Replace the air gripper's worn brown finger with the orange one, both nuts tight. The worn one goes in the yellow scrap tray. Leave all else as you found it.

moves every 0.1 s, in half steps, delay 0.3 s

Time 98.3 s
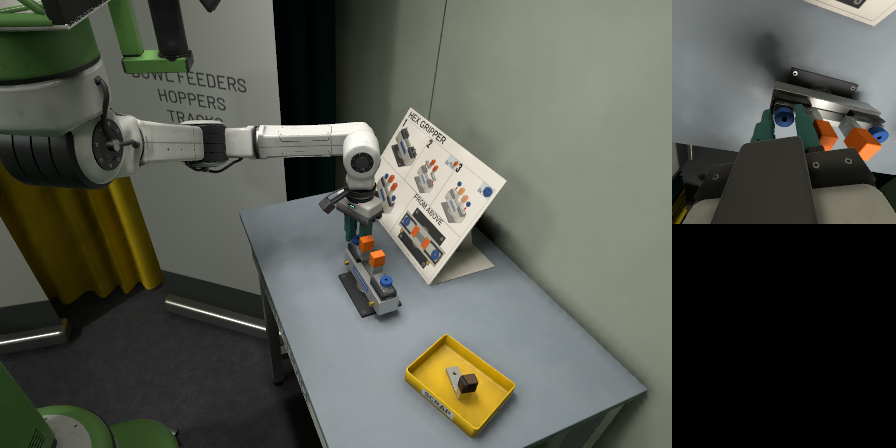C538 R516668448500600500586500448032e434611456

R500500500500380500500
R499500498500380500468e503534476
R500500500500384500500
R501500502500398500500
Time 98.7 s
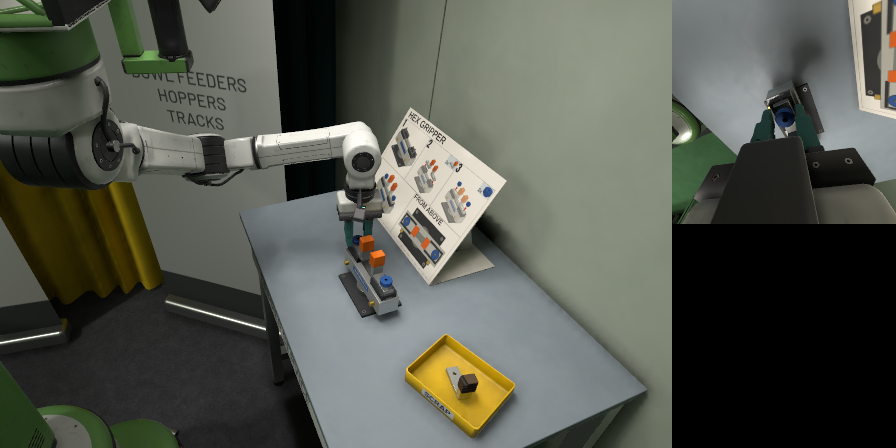C538 R517668448500600500594500534032e434618451

R498500501500438500500
hold
hold
hold
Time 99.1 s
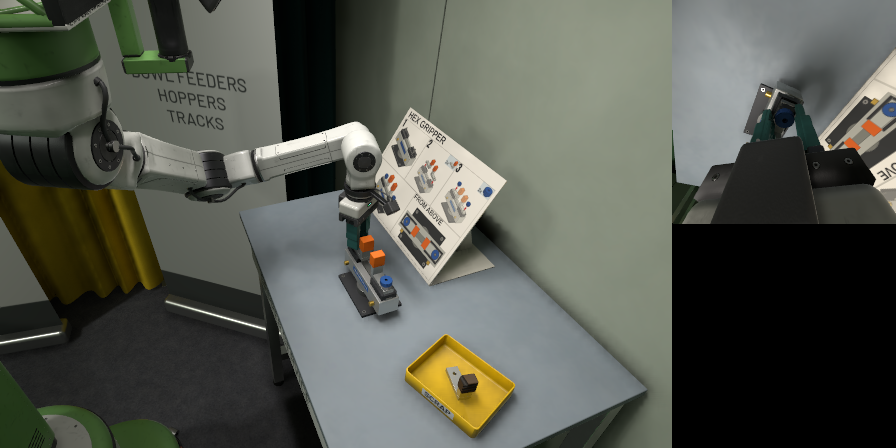C538 R517668448500600500543500590026e435624447

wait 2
R499498498501526502500e499486511
R499498498501554502500
R499498498500586500500
R499498498500610500500e495466526
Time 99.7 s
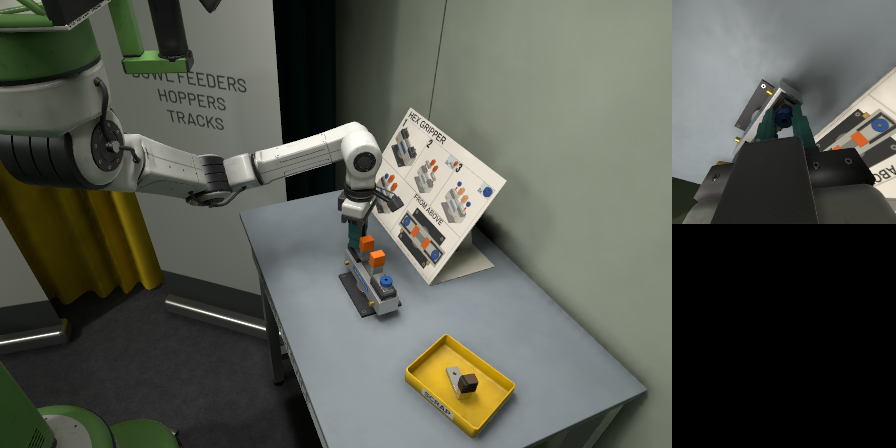C538 R517668448500600500541500591025e435624447

R499498498500620500500
R499498498500622500500e497462526
R499498498500622500500
R499498498500622500500e498464521
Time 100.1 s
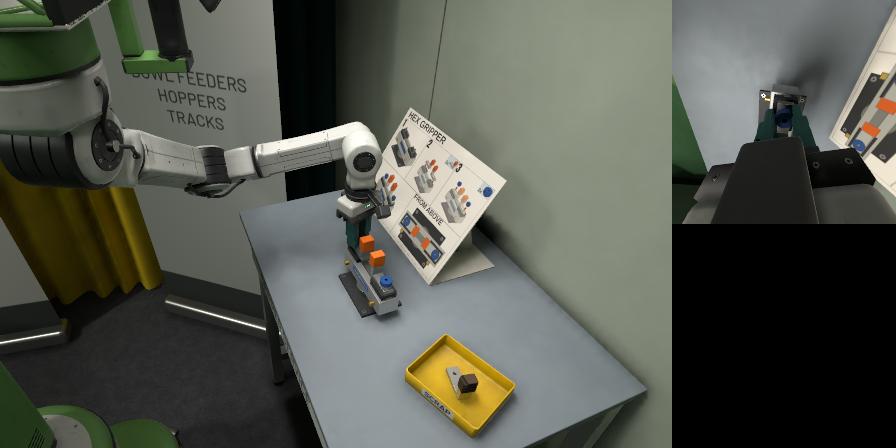C538 R517668448500600500589500546025e434617452

R499498498500624500500
R498498499500624500500e499464519
R498498499499622498500
R498498499499622498500
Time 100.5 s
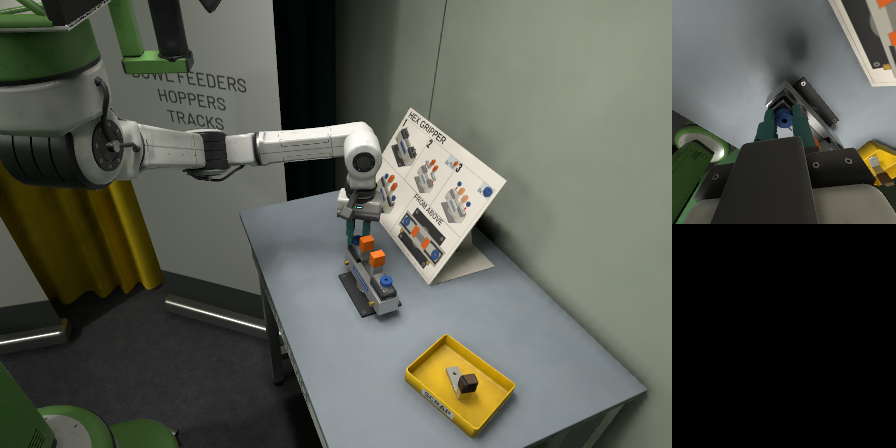C538 R517668448500600500592500460025e435610456

R497498497500622500500e502468514
R498498499500620500500
R498498499500608500500
R498498499500598500500e505476509
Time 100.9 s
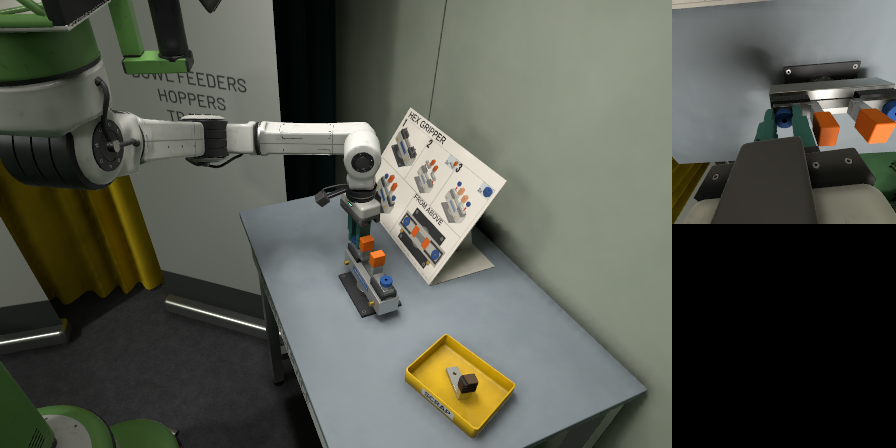C538 R517668448500600500526500403025e435604459

R498498499500604500500
R498498499500610500500
R498498499502590499500
R498498499502566499500e502482506
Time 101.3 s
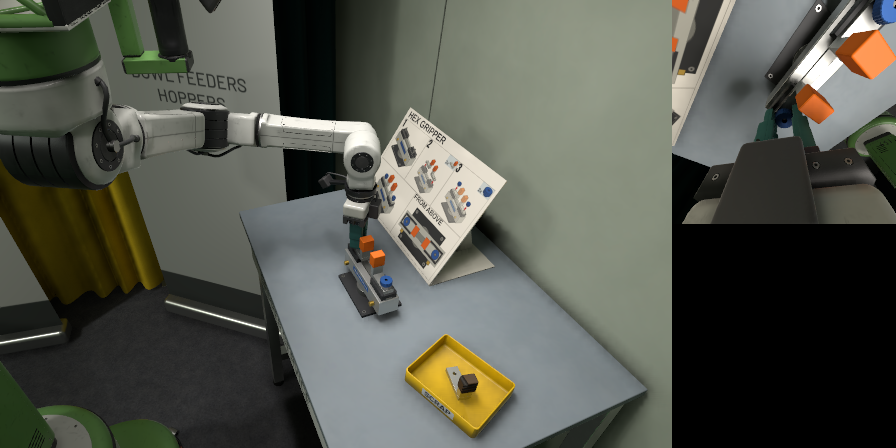C538 R517668448500600500450500414025e436599461

R498498499500558500500
R498498501500560500500
R498498501500562500500
R498498501500562500500
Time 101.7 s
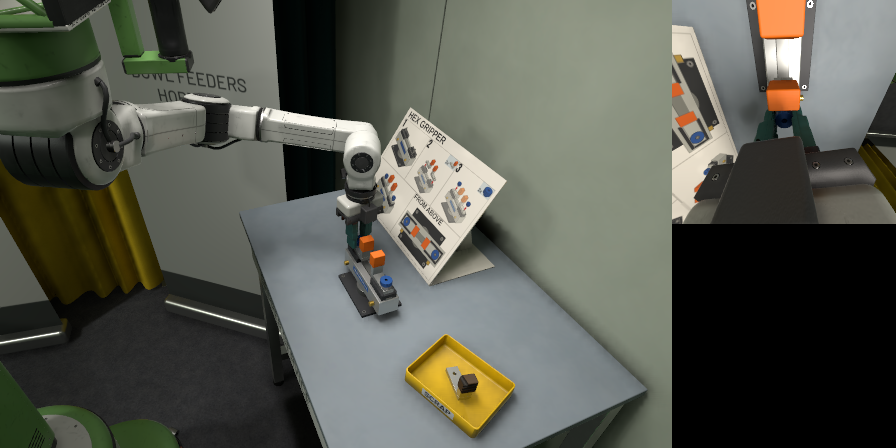C538 R517668448500600500409500458025e437595462

R499498498500562500500e503486503
R499498498500562500500
R500498500500562500500
R500498500500558500500
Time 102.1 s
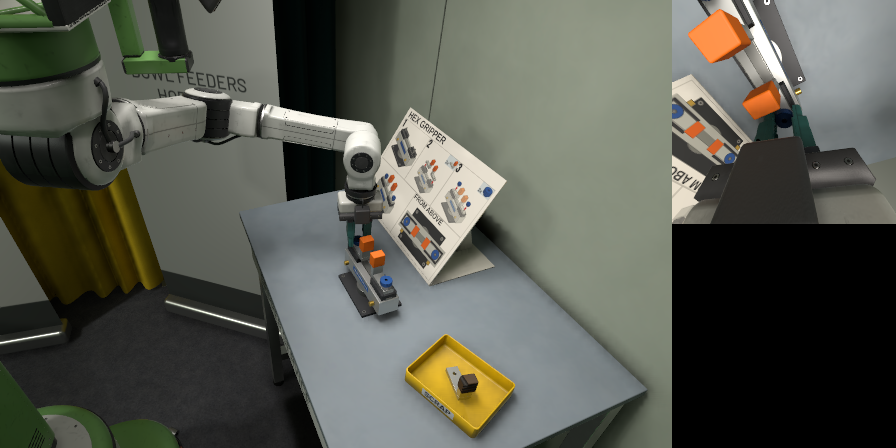C538 R517668448500600500400500502025e437593463

R500498500500544500500
R500500500500498500500
hold
hold
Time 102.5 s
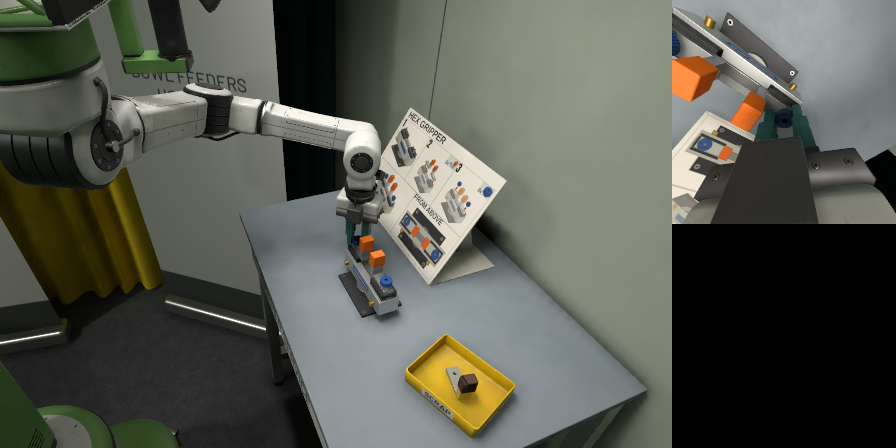C538 R517668448499600500410500543025e438592463

hold
hold
R500500500500498500510
hold
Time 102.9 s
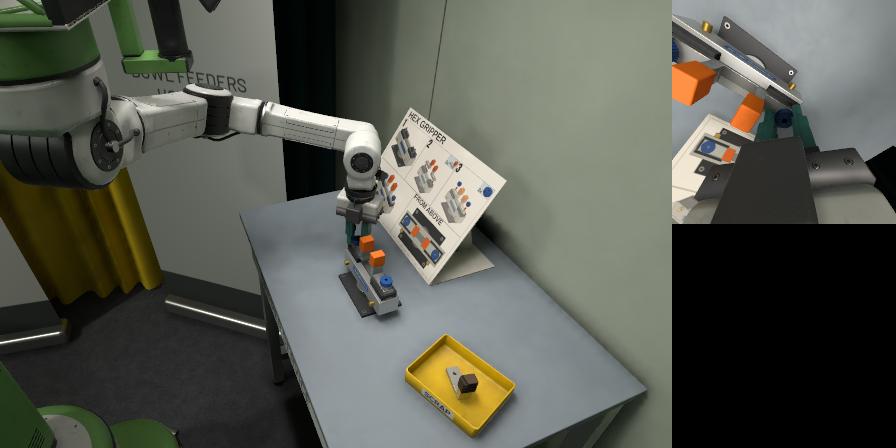C538 R517668448499600500408500539025e437592463

hold
hold
hold
R500492500
R500482500
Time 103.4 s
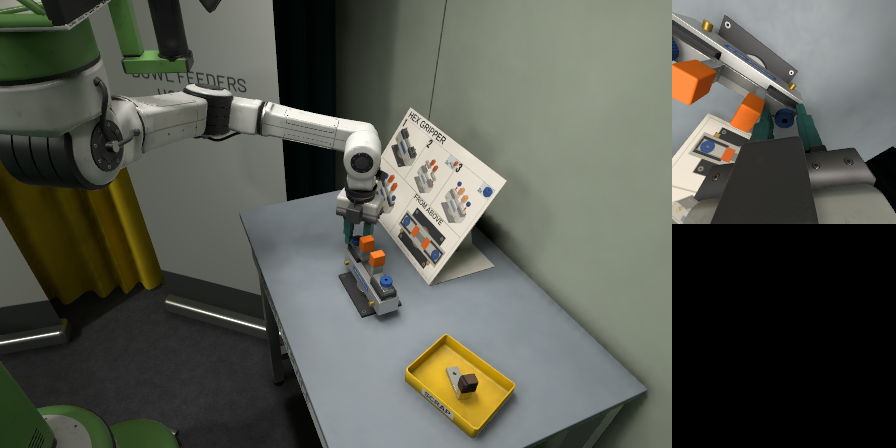C538 R517668448499600500408500538035e437592463

R499466498
R501448496500498500500
R505430488500492500500e505460509
R506418479500486500500e509456508
R514418462500478500500e520462503
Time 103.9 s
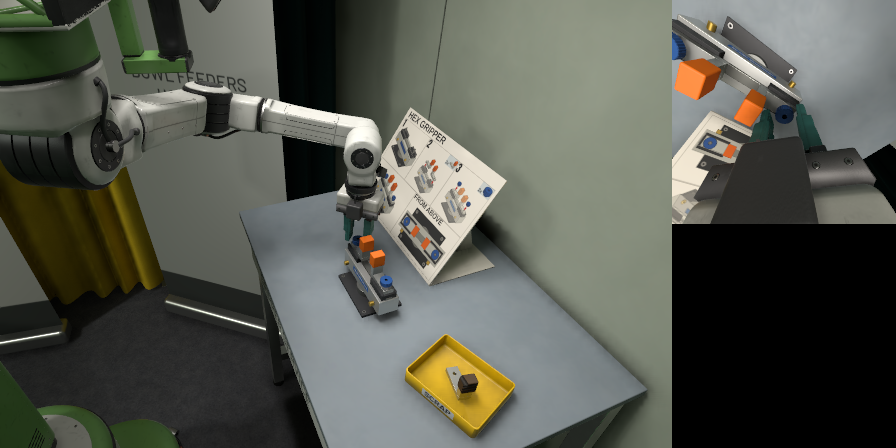C538 R517663448499600500407499538035e437589464

R520428448500466500500e532470497
R528450431500456500500e545480491
R532474419500448500500e556494484
R534504417498444501500e562514475
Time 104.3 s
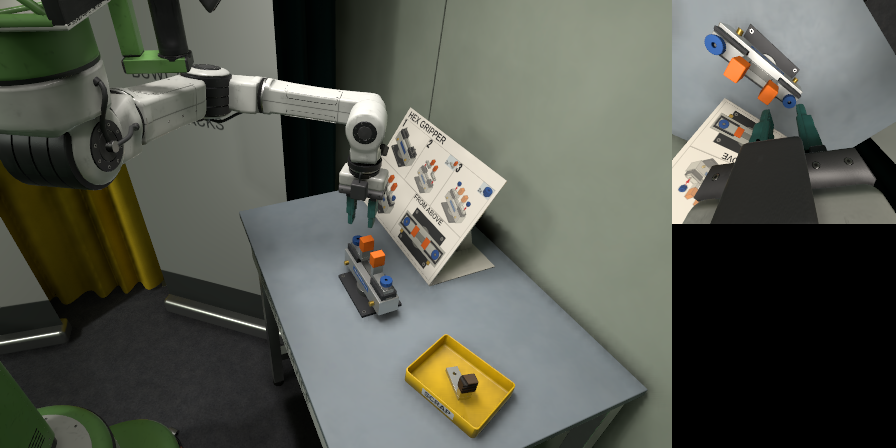C538 R519647442500600500403500525035e441581465

R532530419498446501500e557526473
R528556431500454500500
R521572446500464500500
R514576464500476500500
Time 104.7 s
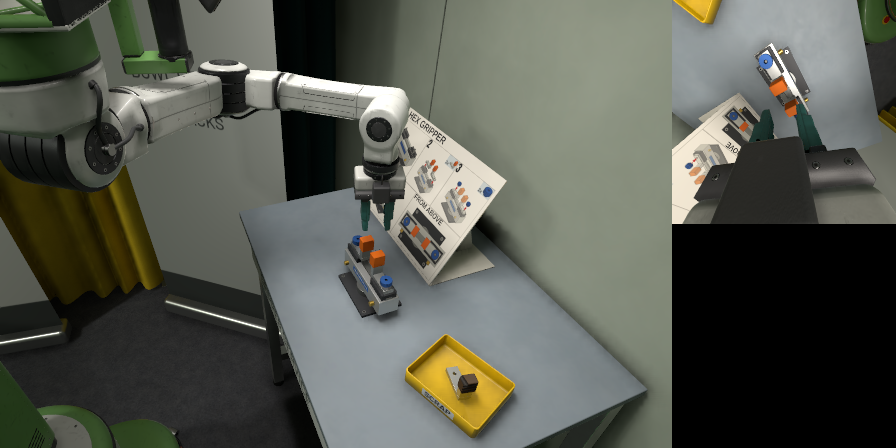C538 R526644425500600500401500487035e453583460

R508570479500486500500
R505560488499492498500
R501548496
R500530500e501510496
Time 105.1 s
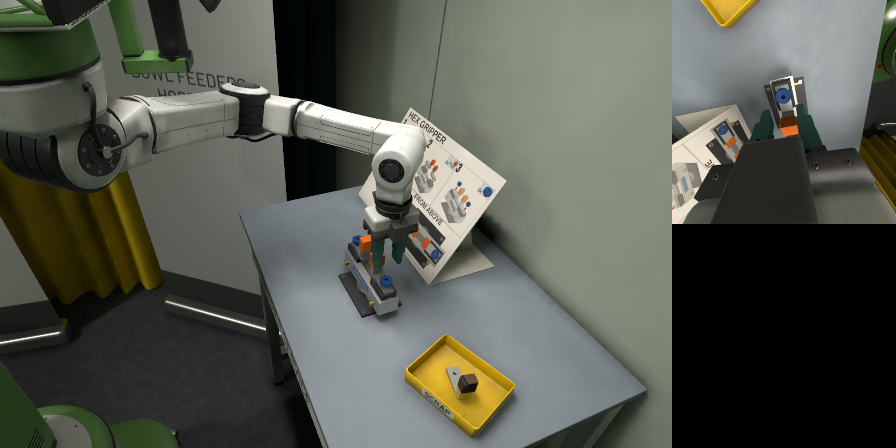C538 R530658415499600500406499465035e459593455

R500516500500500500465
R500508500
hold
hold
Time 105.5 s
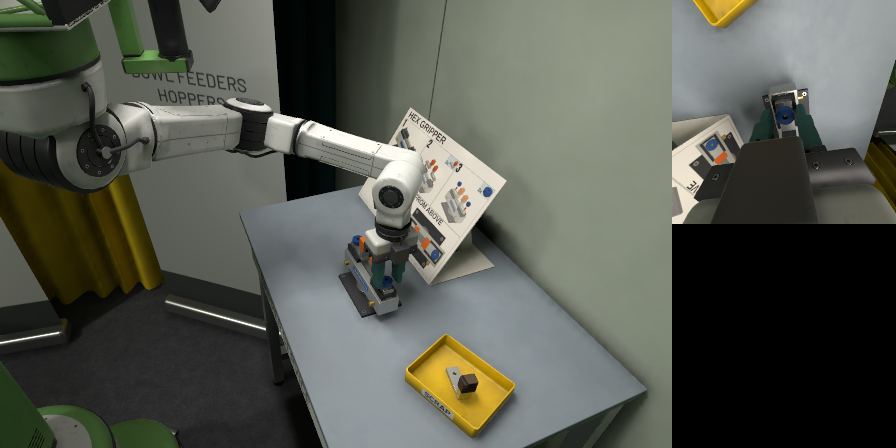C538 R530667414500600500407500462035e459596453

hold
hold
hold
hold
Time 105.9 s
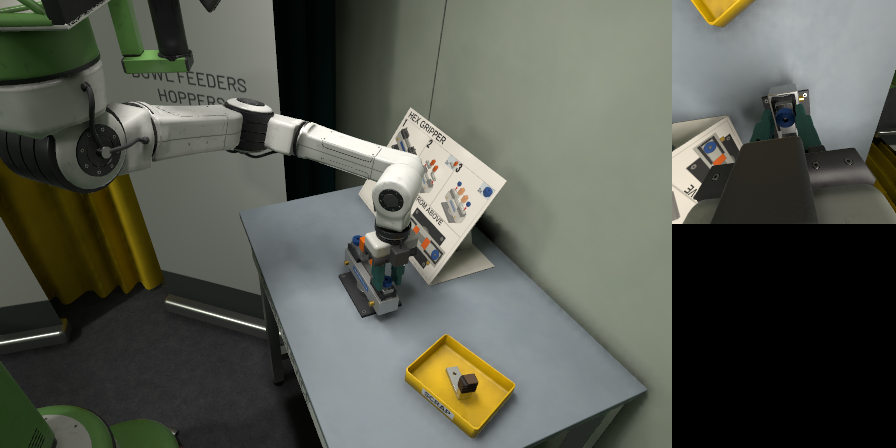C538 R530668414500600500407500462026e459596453

R502498499502514499500
R502498499502528499500
R502498499500544500500
R502498501499552498500
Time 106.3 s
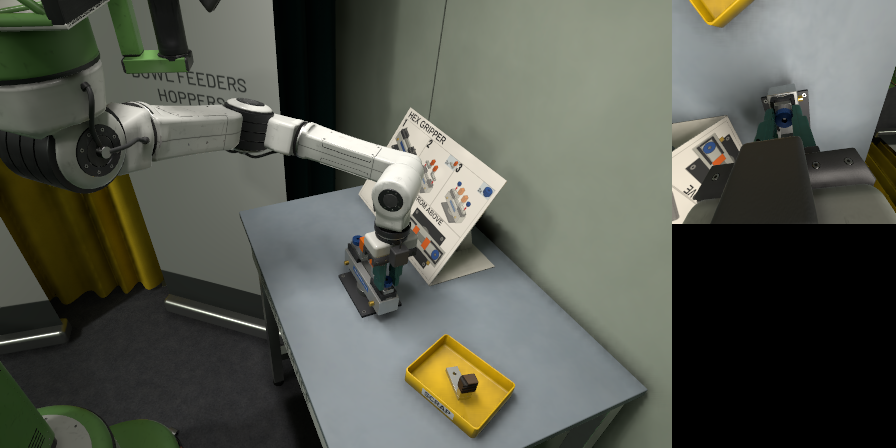C538 R530668414500600500406500465025e459596453

R502498501499546498500
R500500500500484500500
hold
hold
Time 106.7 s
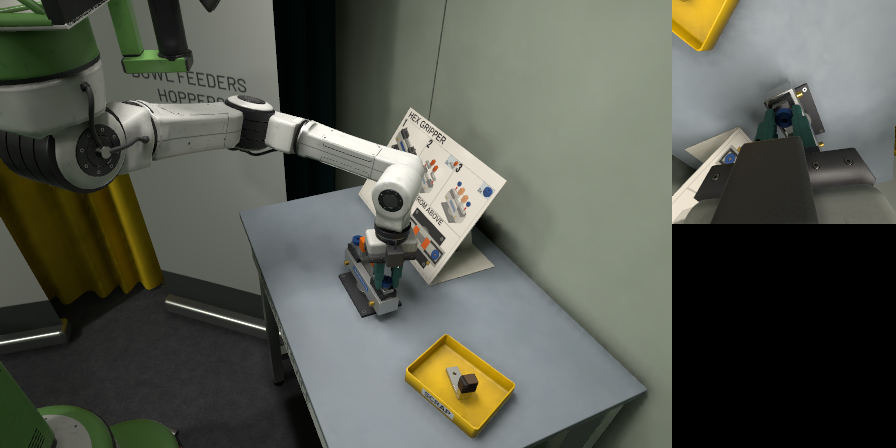C538 R530668414500600500400500496025e459595454

hold
hold
R500500500500500500510
R500500500500500500508
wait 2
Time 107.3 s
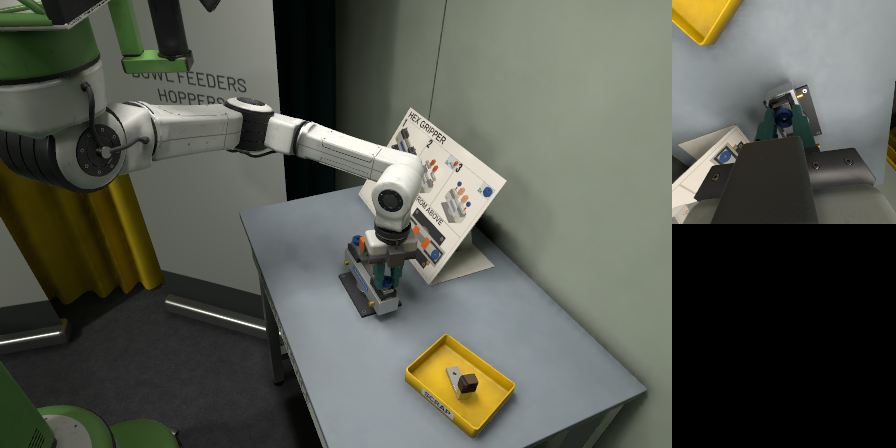C538 R530668414500600500402500482025e459596453

hold
hold
R500496500
R500488500
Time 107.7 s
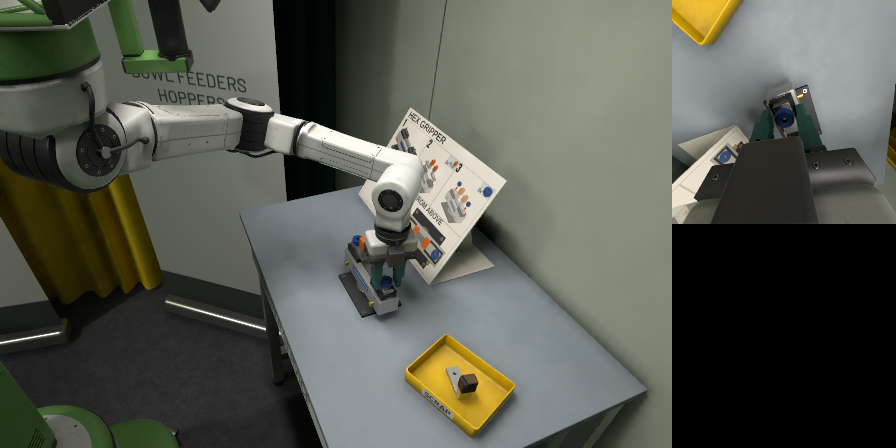C538 R530668414500600500402500482033e459596453

R500474500
R500458500
R498446499501500498500e501468510
R498436499504500493500e492460517
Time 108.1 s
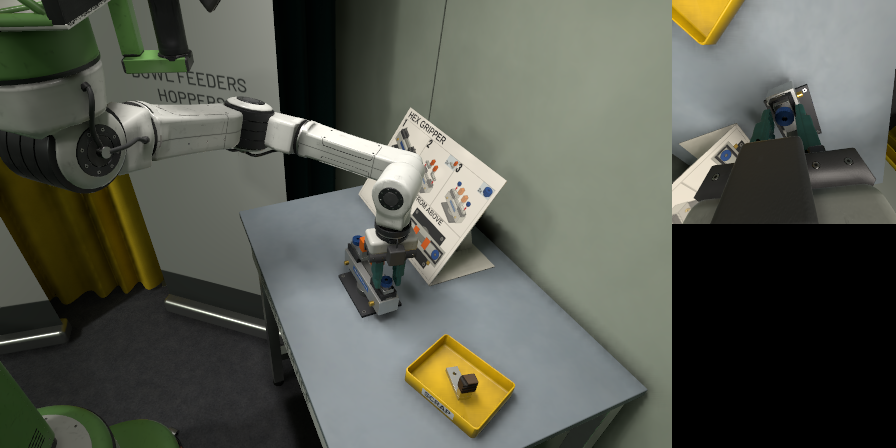C538 R530666414500600500402500482033e459595454

R498434499506500484527e481462520
R495436497509500472500
R493442498511500466500
R493450498511500466500
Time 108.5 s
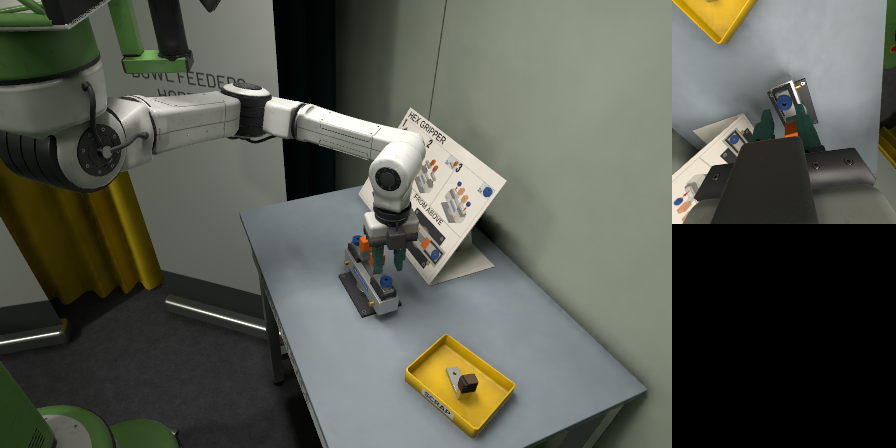C538 R530653414506600502402506482033e457588457

R493458498510500470500
R495472497508500479500
R498484499505500488500
R500492500503500495500
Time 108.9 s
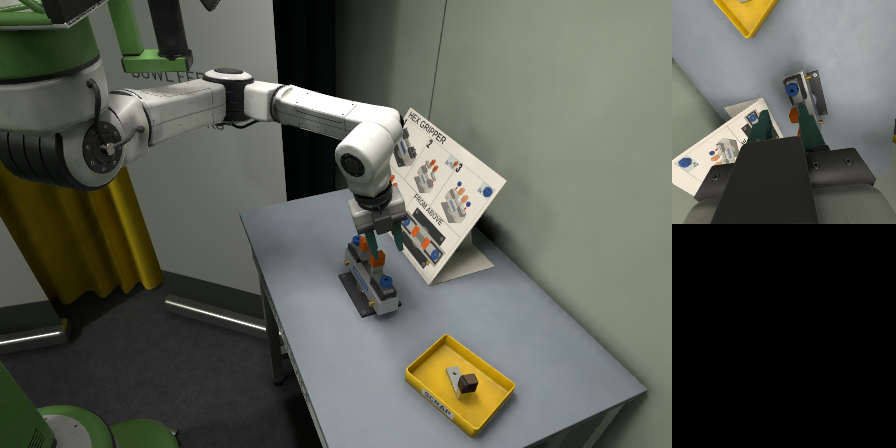C538 R528642413530595510406531484048e448583462

hold
hold
hold
hold
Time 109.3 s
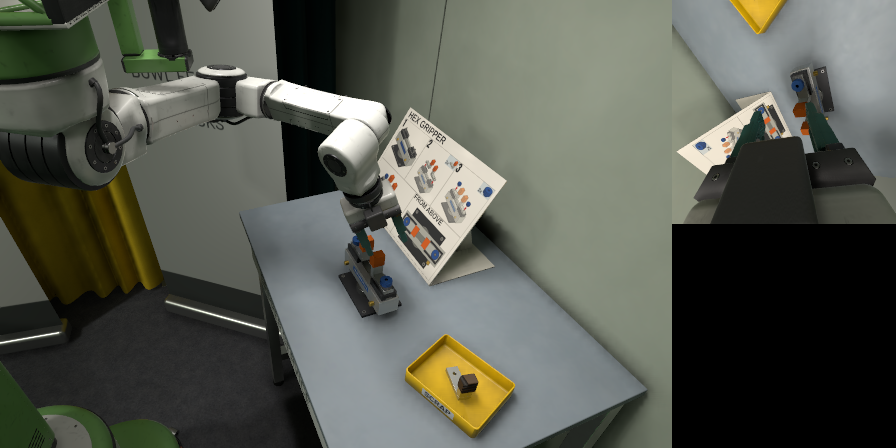C538 R528640413535593512408537485060e447583462

hold
hold
hold
hold
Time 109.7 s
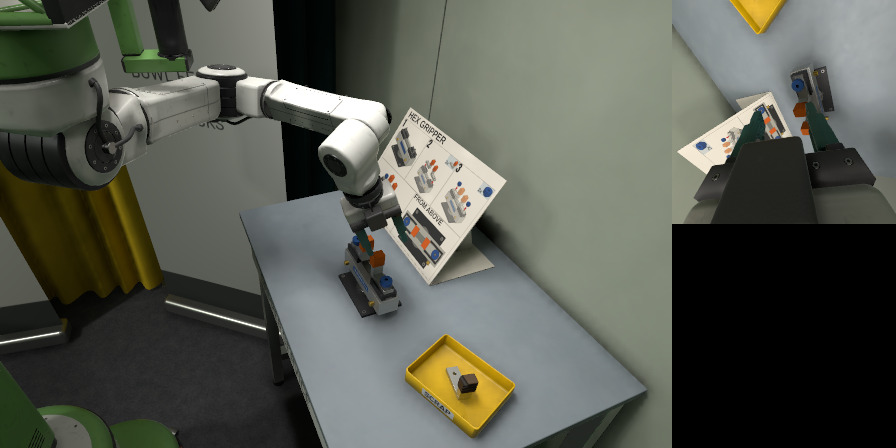C538 R528640413535593512408537485060e447583462

hold
hold
hold
hold
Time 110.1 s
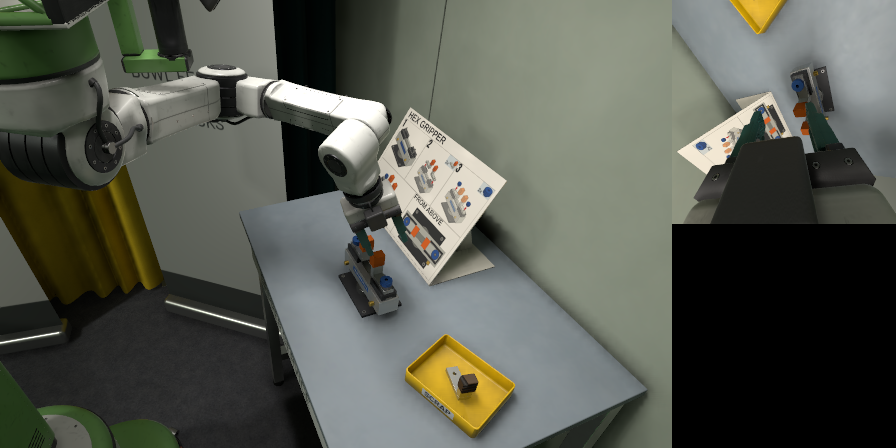C538 R528640413535593512408537485060e447583462

done
